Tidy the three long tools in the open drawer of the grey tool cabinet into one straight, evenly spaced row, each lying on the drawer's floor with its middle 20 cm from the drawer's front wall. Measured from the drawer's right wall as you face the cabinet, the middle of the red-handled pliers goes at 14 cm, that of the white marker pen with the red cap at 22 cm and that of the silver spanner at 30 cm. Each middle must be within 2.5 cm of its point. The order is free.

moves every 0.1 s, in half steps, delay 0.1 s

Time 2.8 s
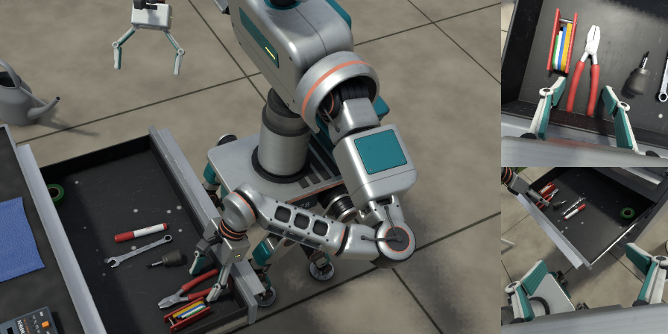C548 R452784583495573432400501509144e421775694 L497842460469593482448500586074e600794460

L500500500500500500460
L500500500500500500460
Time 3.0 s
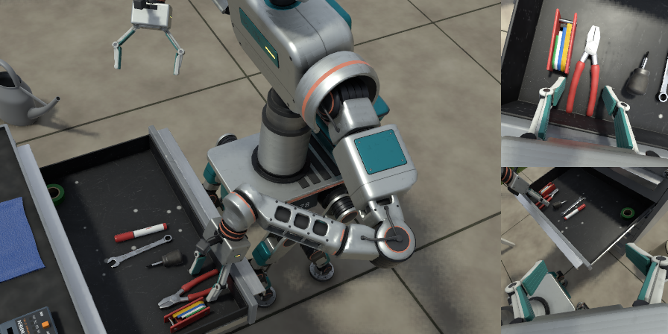C548 R452784583495573432400501509144e421775694 L497842460469593481448500586071e600794460

L500500500500500500460
L500500500500500500460
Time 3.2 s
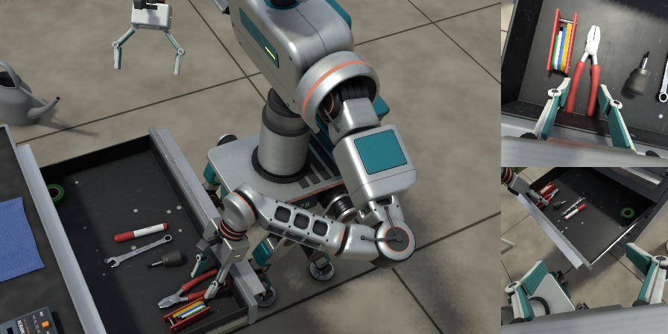C548 R452784583495573432400501509144e421775694 L497842460469593482448500586054e600794460

L500498500500500500490
L500486500500500500490
L500472500500500500490
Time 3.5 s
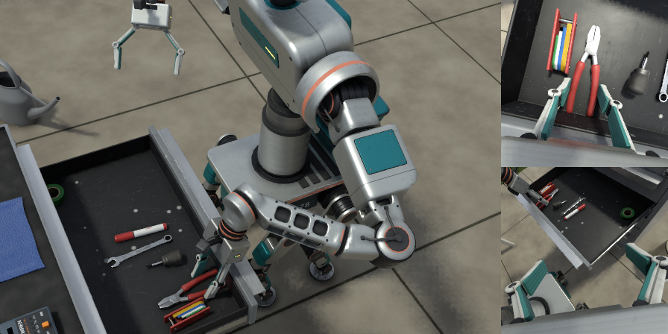C548 R452784583495573432400501509144e421775694 L497841460469593482448500586054e600794460

L498452501e488482491
L494438506e482482489
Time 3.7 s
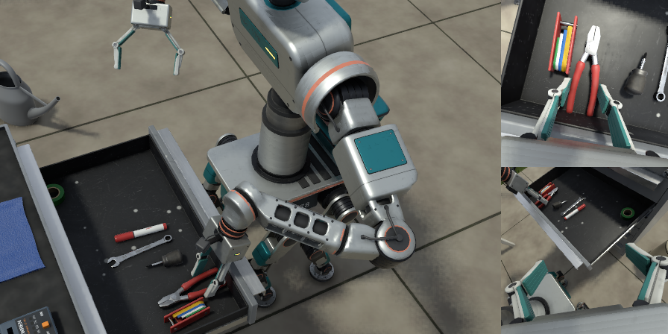C548 R452784583494573432400501509144e421775694 L497838460469593482448500586054e599793459

L489438509
L486446513
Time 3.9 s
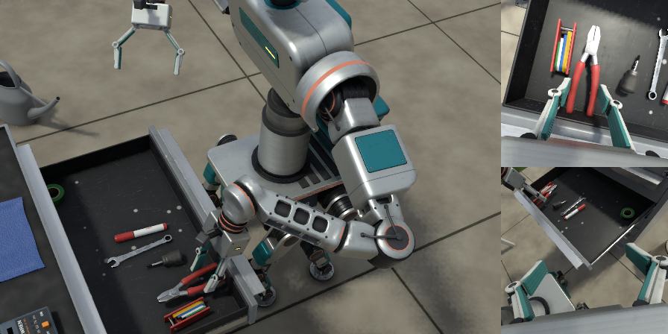C548 R452784583494573432400501509144e421775694 L496832461469593482448500586054e597791458

L490466510
hold
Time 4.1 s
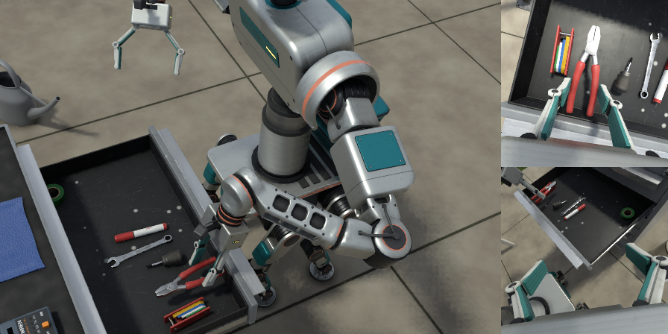C548 R452784583495573432400501509144e422775694 L495828462469593481448500586054e595790457

hold
hold
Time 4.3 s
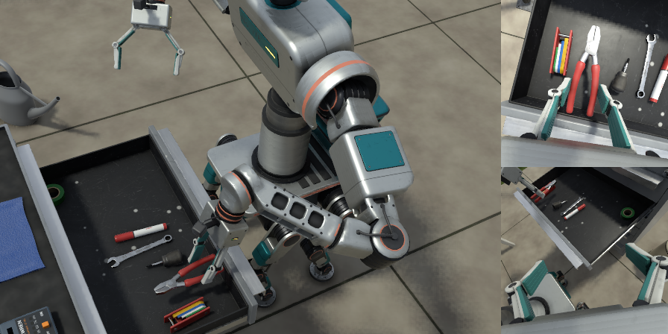C548 R453784583495573432400501509144e422775694 L495828462469593482448500586054e594790457

hold
L478500522
L453498546
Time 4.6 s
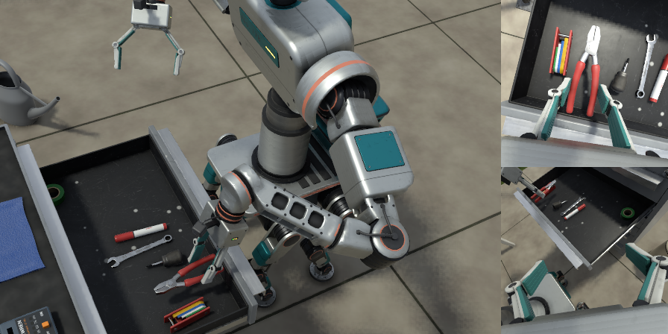C548 R452784583495573432400501509144e422775694 L495828462469593482448500586054e593791457

L426498571498502501500
L411498582e369550509
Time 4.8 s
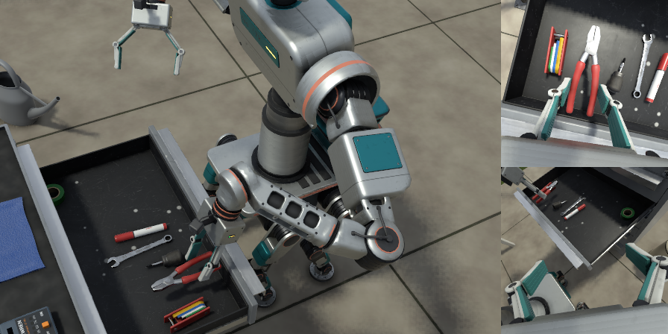C548 R453784583494573432400501509144e421775694 L490828467469593482448500586054e585795457

L404498590500504500500e361544516
L401498592501504502500
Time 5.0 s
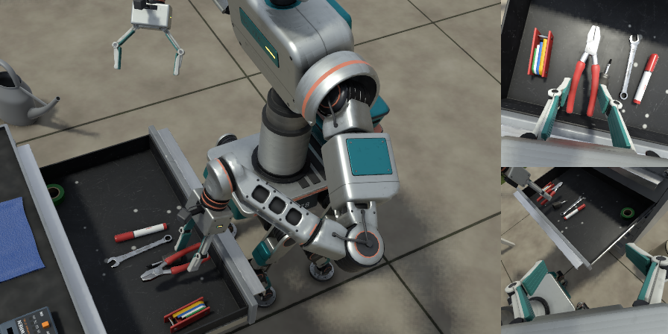C548 R453784583494573432400501509144e421775694 L482828474469593481449500586054e572799458

L401496592
L404498593499504503500
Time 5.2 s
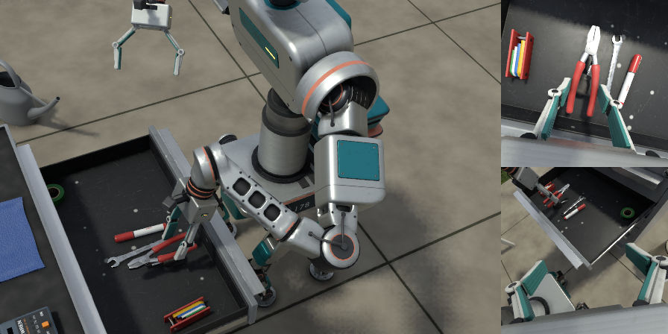C548 R452784583494573432400501509144e421775694 L474828482469593482450500586054e560801460

L404498593e374512541
L404498593501504502500e377510551
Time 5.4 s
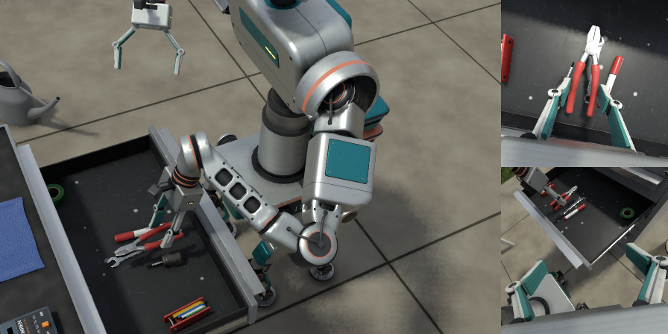C548 R452784583494573432400501509144e421775694 L465828490469593482450500587054e549802464

L404498593501504502500e381506558
L404496593e387502564
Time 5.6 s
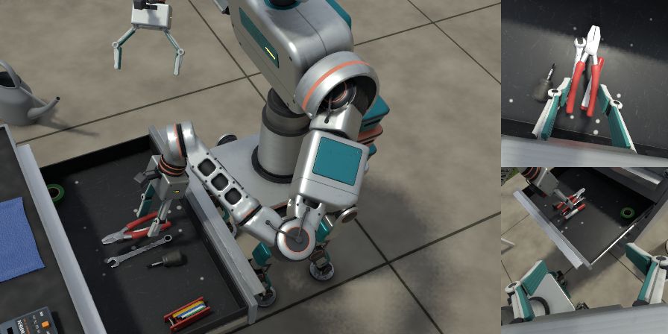C548 R452784583494573432400501509144e421775694 L456828499469593482451500587054e538802468

L404500593499504503500e393504571
L404506590e402508578
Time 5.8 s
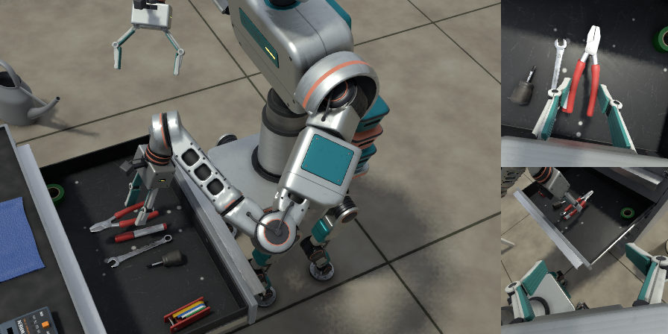C548 R453784583494573432400501509144e421775694 L448828507469593483452500588054e528802474

L416528582e426524580
L433550567501502502500e451540575
